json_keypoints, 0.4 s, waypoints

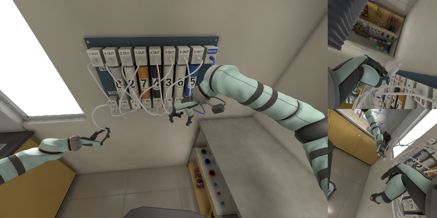R 390 -32 1195, -8 2 -100, 20 98 0, 32, tips 12 8 104, 13 69 105, 6 37 62. L 430 319 1066, 92 -39 10, 28 80 52, 1, tips 13 -31 104, 18 -46 105, 4 -42 106. Base. Head 4 38. Camera 93 8 1502, 77 5 -64, 7 -100 0
{"right": {"points": [399.2, -34.4, 1314.1, 384.8, -57.9, 1194.5, 395.1, -7.0, 1194.5], "thumb": [12.5, 8.5, 104.4], "index": [12.7, 69.1, 105.2], "middle": [5.6, 37.0, 62.2]}, "left": {"points": [319.5, 365.2, 1053.7, 432.5, 327.2, 1071.0, 426.7, 310.7, 1060.2], "thumb": [13.5, -30.6, 104.2], "index": [18.0, -46.1, 105.0], "middle": [4.0, -41.5, 105.7]}, "base": [0.0, 0.0, 0.000], "head": [0.069, 0.662]}

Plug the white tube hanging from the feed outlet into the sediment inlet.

{"right": {"points": [399.3, -34.7, 1314.1, 384.8, -58.1, 1194.5, 395.1, -7.2, 1194.5], "thumb": [12.7, 8.6, 104.1], "index": [12.8, 69.2, 105.2], "middle": [5.6, 37.0, 62.3]}, "left": {"points": [340.0, 323.5, 994.4, 436.5, 291.8, 1059.1, 435.9, 274.8, 1048.5], "thumb": [14.3, -48.4, 97.2], "index": [16.8, -34.7, 100.1], "middle": [3.9, -34.1, 101.5]}, "base": [0.0, -0.1, 0.000]}
